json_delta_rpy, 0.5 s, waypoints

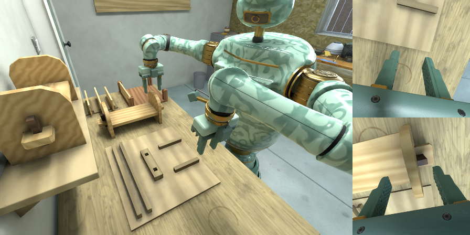R 378 -317 172, 1 1 -100, -100 1 -1, 63. L 416 172 195, 1 -18 -98, -100 1 -1, 36. Base. Camera 682 455 555, -41 -72 -56, -87 50 0

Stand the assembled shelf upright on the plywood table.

{"right": {"position": {"x": 17.0, "y": -30.6, "z": 37.1}, "rotation": {"roll": 0.0, "pitch": 0.1, "yaw": 0.1}, "grip": 0.64}, "left": {"position": {"x": 0.1, "y": -0.2, "z": -0.1}}}
